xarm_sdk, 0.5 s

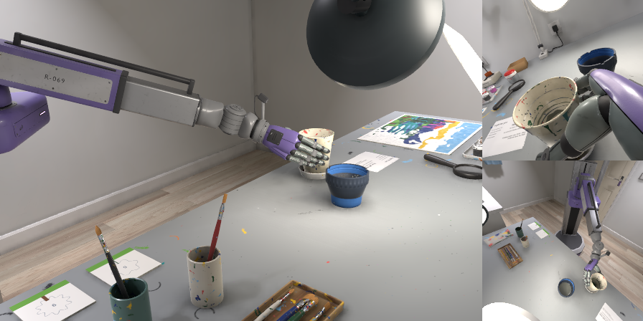R 871 31 80, 81 32 -49, 38 -93 2, 93, tips 15 -10 122, 21 103 119, 4 105 123, -13 105 120, -28 102 98. Camera 610 -1112 463, 5 94 -33, 100 -7 -4
arm.set_servo_cartesian([870.8, 31.4, 80.0, 178.0, -61.0, 23.8])
arm.set_gripper_position(850)
arm.move_thumb(14.7, -9.7, 122.4)
arm.move_index(21.3, 103.3, 119.1)
arm.move_middle(3.6, 105.1, 123.2)
arm.move_ring(-12.6, 104.8, 119.6)
arm.move_little(-28.2, 101.8, 98.2)

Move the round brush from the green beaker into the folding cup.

arm.set_servo_cartesian([821.8, 10.8, 109.3, 175.7, -60.4, 26.2])
arm.move_thumb(14.7, -7.6, 121.9)
arm.move_index(21.3, 101.4, 119.8)
arm.move_middle(3.6, 102.6, 122.7)
arm.move_ring(-12.6, 103.4, 119.6)
arm.move_little(-28.2, 99.8, 99.2)
